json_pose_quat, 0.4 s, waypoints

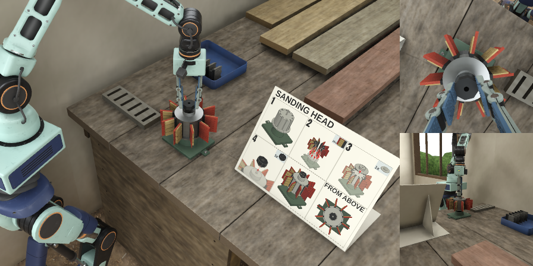R 418 -343 177, 1 0 -100, -49 87 0, 36. Base. Camera -578 -928 1105, 65 35 -68, 50 -87 3
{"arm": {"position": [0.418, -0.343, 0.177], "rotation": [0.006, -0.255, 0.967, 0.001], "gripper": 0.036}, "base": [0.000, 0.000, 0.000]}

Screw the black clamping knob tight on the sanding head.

{"arm": {"position": [0.418, -0.343, 0.176], "rotation": [-0.002, 0.166, 0.986, 0.009], "gripper": 0.026}}
